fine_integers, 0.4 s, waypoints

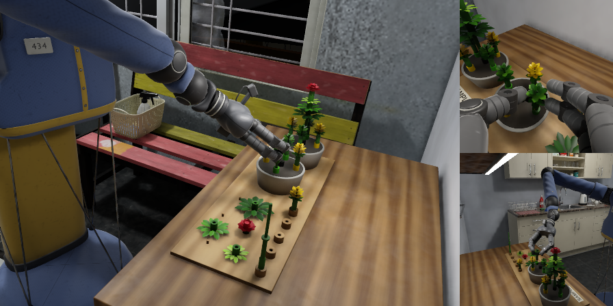R 760 224 145, 47 67 -56, 82 -58 0, 26, tips 0 -25 176, 15 24 178, -15 23 178. Base. Camera 1231 -528 571, -56 69 -46, 75 66 8
76029,22430,14482,-21769,-11315,-11487,2624,0,-2510,17619,1517,2403,17760,-1517,2325,17780,0,0,0

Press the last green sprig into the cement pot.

76081,22385,13752,-21766,-11305,-11490,1068,0,-1784,17395,1517,1868,17587,-1517,1830,17577,-1,-4,1
